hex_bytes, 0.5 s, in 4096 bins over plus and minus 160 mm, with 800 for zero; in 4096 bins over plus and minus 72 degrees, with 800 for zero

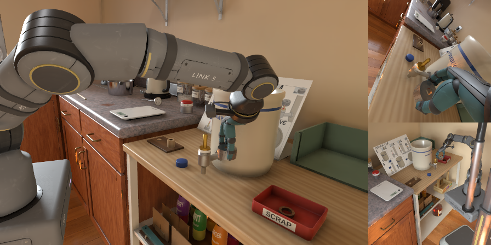R 113 226 531, 1 100 0, -4 0 100, 39, tips 13 14 105, 20 65 106, 5 65 105. Base. Camera 1203, 1 28 96, 100 -3 0

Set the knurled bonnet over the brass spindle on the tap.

958A6466480180A60BB1E800800800800800800800800800800800800
